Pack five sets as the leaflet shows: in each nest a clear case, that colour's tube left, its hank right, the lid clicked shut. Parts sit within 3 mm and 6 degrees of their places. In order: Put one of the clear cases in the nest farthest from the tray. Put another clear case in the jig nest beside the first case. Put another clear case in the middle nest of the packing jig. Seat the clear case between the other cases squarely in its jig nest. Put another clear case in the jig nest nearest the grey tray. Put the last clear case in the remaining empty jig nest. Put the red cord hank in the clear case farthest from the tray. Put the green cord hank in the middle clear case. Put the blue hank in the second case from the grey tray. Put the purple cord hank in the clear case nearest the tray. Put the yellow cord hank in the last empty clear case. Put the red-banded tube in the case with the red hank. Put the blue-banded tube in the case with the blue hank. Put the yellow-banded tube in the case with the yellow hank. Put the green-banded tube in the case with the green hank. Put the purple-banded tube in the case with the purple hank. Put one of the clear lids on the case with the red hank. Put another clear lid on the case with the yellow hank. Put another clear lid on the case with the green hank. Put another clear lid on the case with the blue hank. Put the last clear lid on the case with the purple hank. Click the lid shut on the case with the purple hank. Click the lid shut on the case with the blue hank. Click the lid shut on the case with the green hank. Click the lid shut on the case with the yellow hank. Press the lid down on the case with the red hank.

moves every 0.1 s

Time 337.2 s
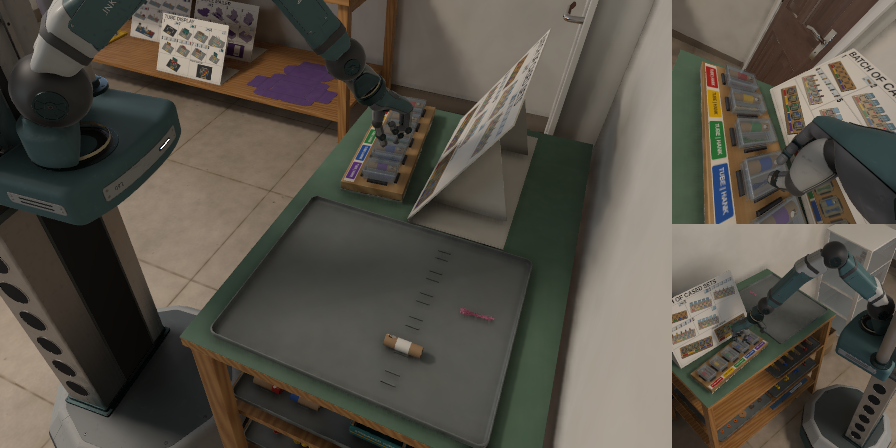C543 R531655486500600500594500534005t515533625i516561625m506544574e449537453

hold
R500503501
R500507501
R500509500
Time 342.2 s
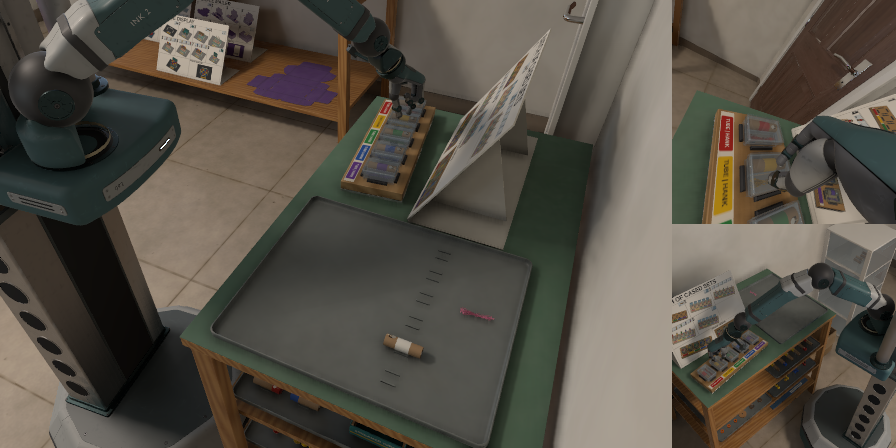C543 R542657520500600500588500548005t515532625i516560625m507544574e456553468

R500512500
R500515500i500501501
R499519499500500501500t501501500
R500521499i499502501
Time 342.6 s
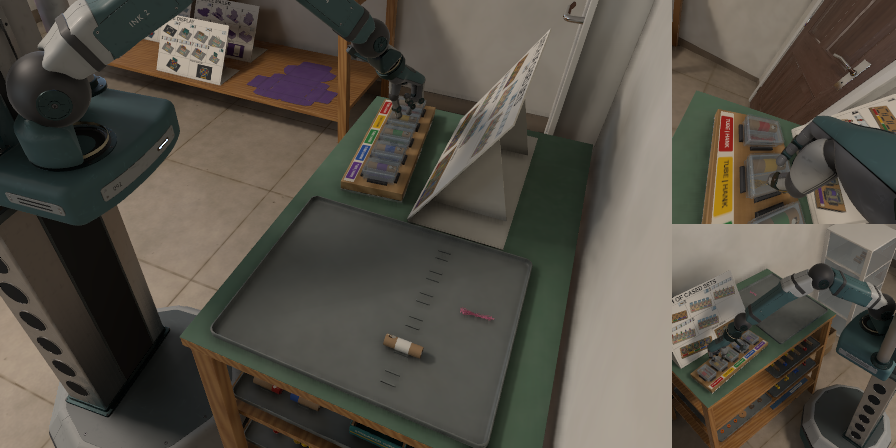C543 R543657520501600501588499548005t514531624i516559625m507544574e456554468

R499516499t501502500i499503500
R499510499t502502500
R500504499t502502500i499504500
R501497501t502502500
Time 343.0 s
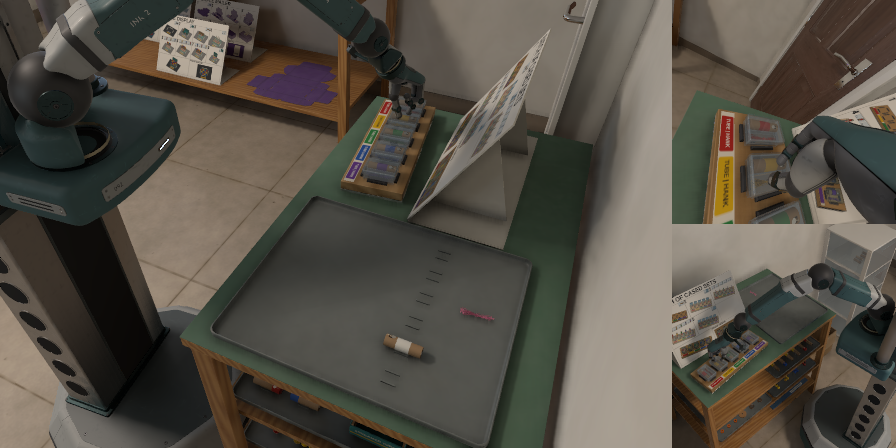C543 R542657520500600500588500548005t514532624i516561625m507544574e456554468

R504491509500499500500i499503501
R507486520500498500500i500500501
R509491529500497500500t500499500i500498500
R511498533500496499500
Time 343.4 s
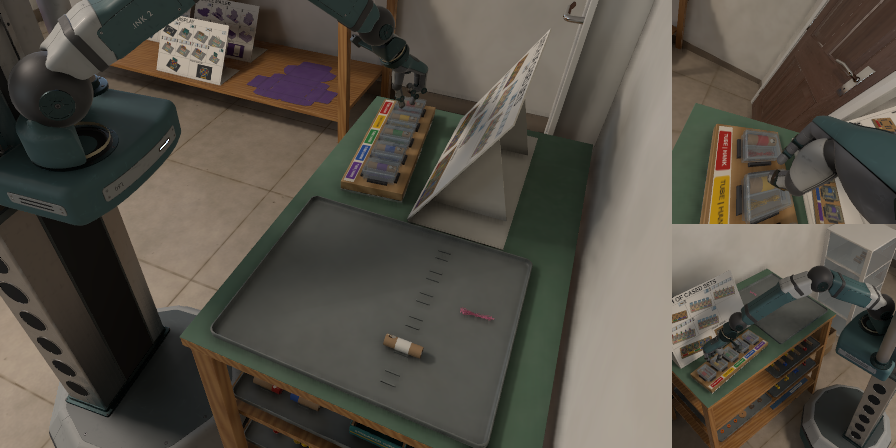C543 R545653527499600500587501550004t516534624i515562626m507544574e456556470

R510504529500497499500
R508505522500498500500
R504503511
R501501504
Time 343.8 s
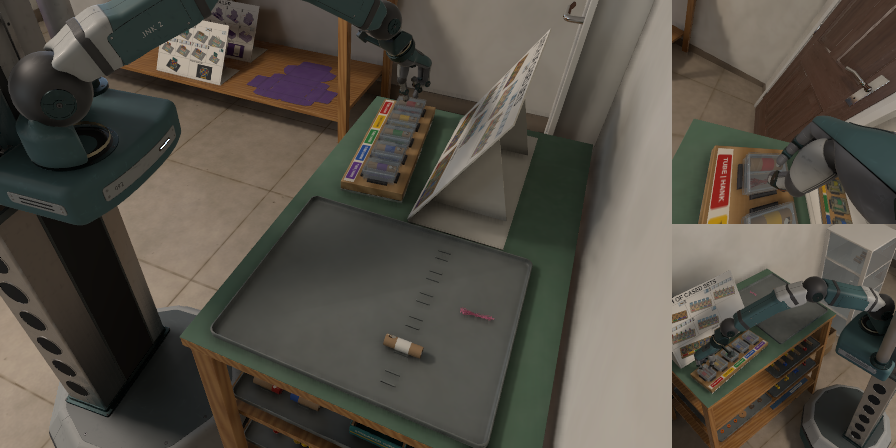C543 R548655536499600500585501553005t516533624i515561626m507544574e458565474

R499500501501500499500
hold
R500500500
R500500500
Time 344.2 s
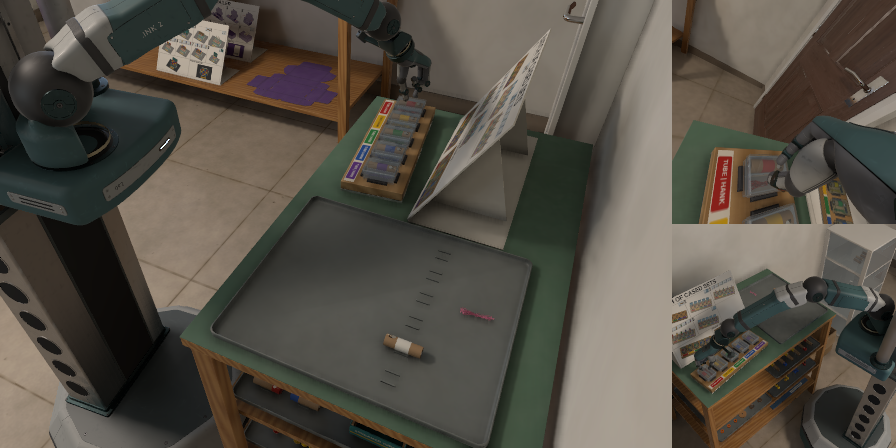C543 R548655536500600500585500553005t516532624i515561626m507544574e458565475

R500503499
R501508499
R501510499
R500510500
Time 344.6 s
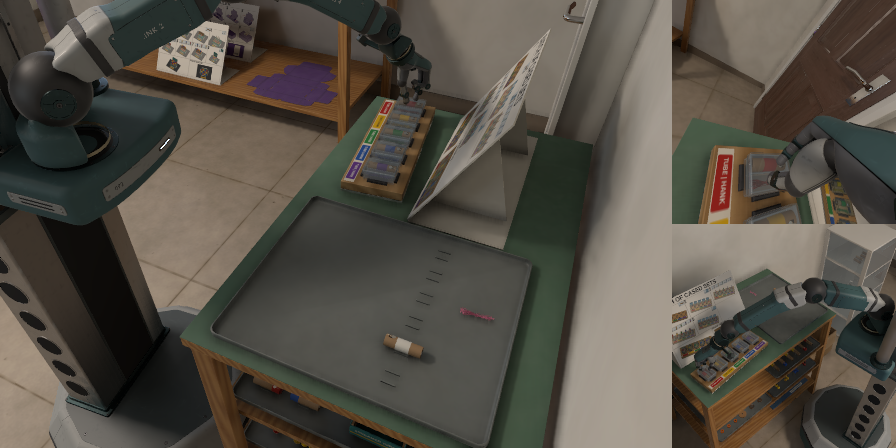C543 R548657536500600501585499553005t516532624i515561625m507544574e459566475

R499512499
R500516500t499500500
R500520500499499501500
R499522499i500501500
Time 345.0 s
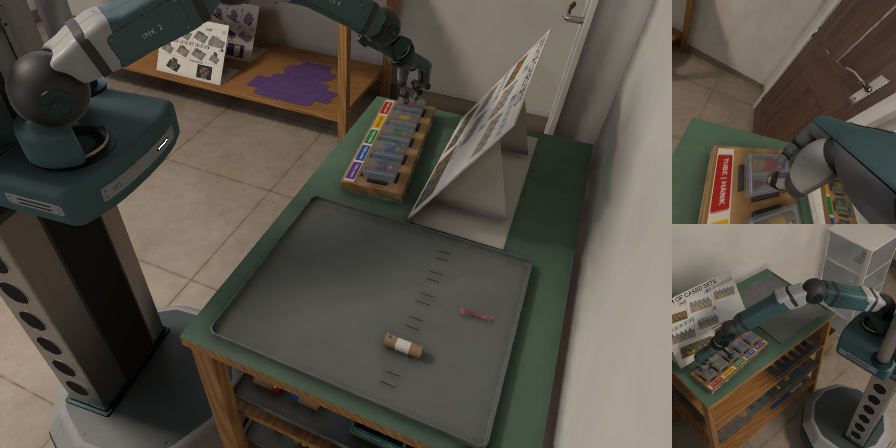C543 R549657536501600501585499553005t516532624i516560625m507544574e459567475

R499518499t499501500
R499511499
R500504499
R499497499t500504499i501496499m500500499
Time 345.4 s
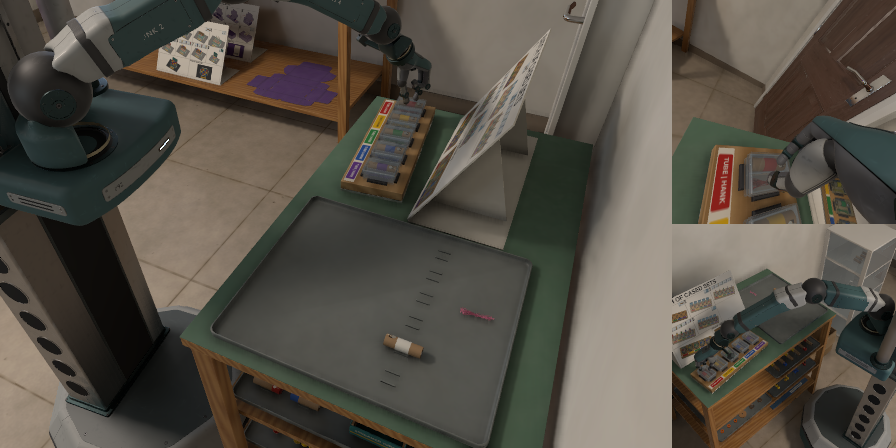C543 R548657536500600500585500553005t515533624i515561625m507544574e459566475

R499489499t500508498i501492498m500500497
R500482500t500499500i500501500m500500501
R500486500i499504501
hold
